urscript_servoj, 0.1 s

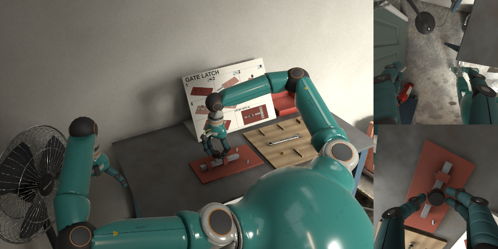R joints 137 53 -98 99 114 -77 50, 491 -64 75, -1 0 -100, 94 33 0, 37, tips 0 -28 145, 12 27 147, -12 27 147. L joints 149 109 -96 106 -68 109 -60, 399 422 207, 0 0 -100, 0 -100 0, 126, tips 0 75 145, 12 -74 147, -12 -74 147. Torso joints 385. Base. Camera -406 544 942, 73 -40 -55, -51 -86 -7
servoj([2.3878, 0.9218, -1.7145, 1.7338, 1.9832, -1.3456, 0.8789]) # right
rq_move(179) # right
set_thumb([0.000, -0.028, 0.145]) # right
set_index([0.012, 0.027, 0.147]) # right
set_middle([-0.012, 0.027, 0.147]) # right
servoj([2.5922, 1.8961, -1.6796, 1.8494, -1.1836, 1.9064, -1.0547]) # left
rq_move(0) # left
set_thumb([0.000, 0.075, 0.145]) # left
set_index([0.012, -0.074, 0.147]) # left
set_middle([-0.012, -0.074, 0.147]) # left
set_torso([0.385])
set_base([0.000, 0.000, 0.0000])

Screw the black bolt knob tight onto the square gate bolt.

servoj([2.3379, 0.9255, -1.6441, 1.7280, 1.9494, -1.3965, 0.4042]) # right
rq_move(178) # right
set_thumb([0.000, -0.028, 0.146]) # right
set_index([0.012, 0.026, 0.147]) # right
servoj([2.5933, 1.8955, -1.6787, 1.8487, -1.1833, 1.9078, -1.0542]) # left
